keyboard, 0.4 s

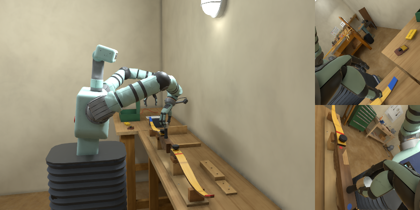R 45 390 1513, 0 100 0, -64 0 -77, 22, tips 12 22 104, 19 56 105, 3 57 106. L -51 365 2005, 1 100 1, 99 -1 17, 58, tips 13 -4 105, 17 -74 105, 3 -75 106. Base. Camera 583, 0 18 98, 100 1 0

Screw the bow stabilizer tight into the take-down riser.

R> a2 f1 s1 e49 x15
